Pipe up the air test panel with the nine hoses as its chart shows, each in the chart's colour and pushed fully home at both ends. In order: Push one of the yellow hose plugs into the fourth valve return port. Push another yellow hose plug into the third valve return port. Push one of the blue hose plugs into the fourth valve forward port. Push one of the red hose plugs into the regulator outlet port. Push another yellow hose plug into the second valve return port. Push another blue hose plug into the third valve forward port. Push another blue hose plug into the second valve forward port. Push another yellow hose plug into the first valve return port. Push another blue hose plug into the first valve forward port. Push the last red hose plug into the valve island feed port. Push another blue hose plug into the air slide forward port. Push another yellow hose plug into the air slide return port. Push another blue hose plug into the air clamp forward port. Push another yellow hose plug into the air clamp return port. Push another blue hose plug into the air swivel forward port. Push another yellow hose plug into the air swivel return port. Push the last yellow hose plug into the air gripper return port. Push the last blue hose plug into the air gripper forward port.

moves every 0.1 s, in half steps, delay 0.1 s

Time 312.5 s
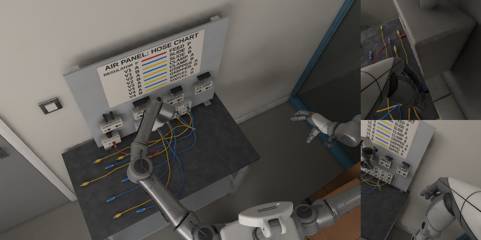C560 R645800415473596512458477588104t509490633i525612635m506613635r489613631e731811359 L476874462517588544582462544000t518460623i519437624m507451567r489454560e464813370

Lt500503500i500497500
L500500497t499508500i499493500m500501504r500501503
Lt498509499i498490499m500502507r500501506
Li499495500m500502508r500501506
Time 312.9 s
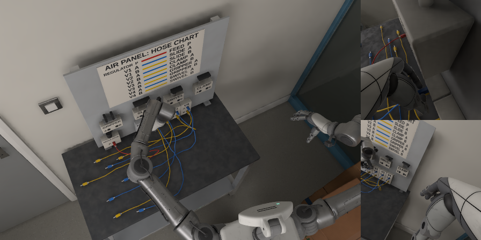C560 R645800415473596512458478588104t509490633i525612635m506613635r489613631e731811359 L476874463517588544582462544008t517466623i518431624m507452570r489454562e464813370

Lt500502500i500499500m500500506r500501506
Lm500500505r500501505
Li500501500r500501504
Lm500500502r500501502
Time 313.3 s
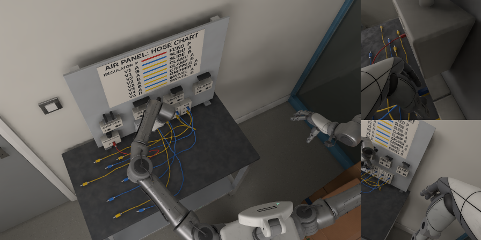C560 R645800415473596512458477588104t509490633i525612635m506613635r489613631e731811359 L476874462517588544582462544013t516470622i518428623m507453578r489456570e464813370

Lm500500501
L499494496
L500490490
L502484483
L506478475
